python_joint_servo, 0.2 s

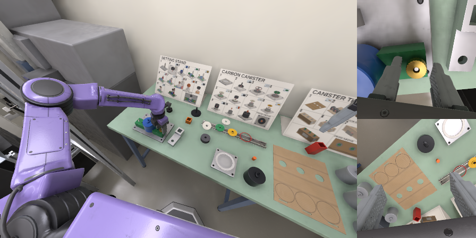R joints 170 69 49 112 64 152 -162, 352 -330 417, 0 0 -100, 64 77 0, 94. L joints 117 41 44 101 -54 -71 -143, 508 220 72, 0 0 -100, -50 -87 0, 43. Torso joints 816. Base. Camera 126 19 648, 63 16 -76, 24 -97 0
right.servo_j([2.965, 1.196, 0.862, 1.946, 1.113, 2.645, -2.828])
right.gripper.move(0.094)
left.servo_j([2.038, 0.716, 0.775, 1.767, -0.940, -1.241, -2.487])
left.gripper.move(0.043)
torso.move(0.816)
base.move(0.000, 0.000, 0.000)

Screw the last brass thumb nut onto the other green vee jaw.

right.servo_j([2.969, 1.196, 0.862, 1.946, 1.112, 2.649, -2.830])
left.servo_j([2.135, 0.766, 0.779, 1.810, -0.869, -1.334, -2.410])
